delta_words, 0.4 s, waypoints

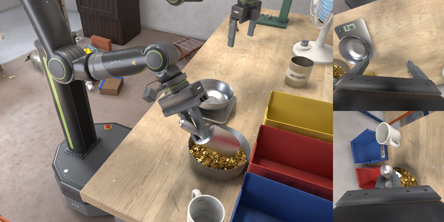R 82 482 486, 45 76 -47, -70 63 34, 17. L 264 437 926, 0 100 0, 72 0 70, 110. Camera 644, 0 64 77, 100 0 0

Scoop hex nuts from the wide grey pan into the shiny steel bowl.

R down 41 away 10 tipnear 3 ccw 4 tipright 3 close 17 L right 0
